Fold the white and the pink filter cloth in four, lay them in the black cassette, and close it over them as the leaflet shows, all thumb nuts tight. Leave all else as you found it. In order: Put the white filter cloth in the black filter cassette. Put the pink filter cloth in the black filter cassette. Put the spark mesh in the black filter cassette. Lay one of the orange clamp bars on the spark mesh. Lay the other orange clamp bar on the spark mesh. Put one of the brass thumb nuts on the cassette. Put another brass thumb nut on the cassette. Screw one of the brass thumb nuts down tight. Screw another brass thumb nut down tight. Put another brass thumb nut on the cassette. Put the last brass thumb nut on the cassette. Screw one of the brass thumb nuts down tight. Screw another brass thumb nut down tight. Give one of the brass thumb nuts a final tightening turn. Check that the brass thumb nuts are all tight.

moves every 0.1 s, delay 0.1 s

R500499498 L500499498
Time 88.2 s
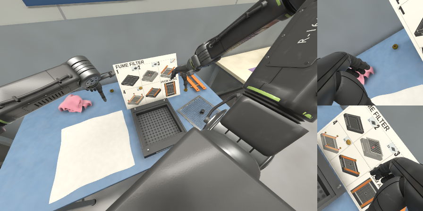C552 R527594365500600500435500576081t513490603i518589604m503589605r489590602l476588586e569495307 L430594343500600500565500424081t513510603i518411604m503410605r489410602l476412586e405547260 E459552

E510501
E535503
E568506
E599508
E617510
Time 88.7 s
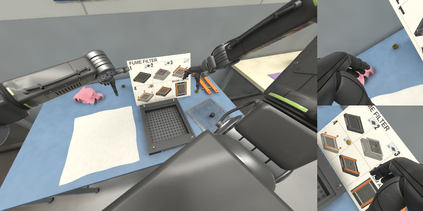C553 R556594356500600500454500589081t513490603i518589604m503589605r489590602l476588586e584494289 L457594356500600500547500411081t513510603i518411604m503410605r489410602l476412586e413547281 E472553

E617510
E598508
E565505
hold
hold
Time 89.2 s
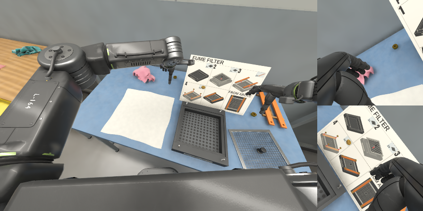C555 R603593318500600500498500600081t513490603i518589604m503589605r489590602l476588586e599494246 L515593363500600500502500400081t513510603i518411604m503410605r489410602l476412586e443546315 E498555

hold
hold
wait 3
R499503499e501505502 L499503499e501505500
R499510499e501512502 L499510499e501511500
R499517499e500519502 L499517499e501519500
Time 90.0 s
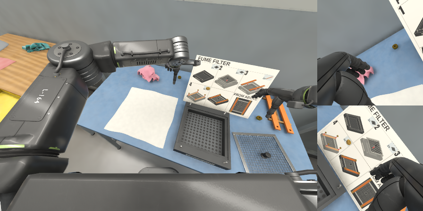C555 R606593316500600500501500600081t513490603i518589604m503589605r489590602l476588586e600494244 L519593363500600500499500400081t513510603i518411604m503410605r489410602l476412586e445547316 E500555

R499519499e499521502 L499520499e501521500
R499515499e499517502 L499516499e501517500
Re500510502
hold
hold
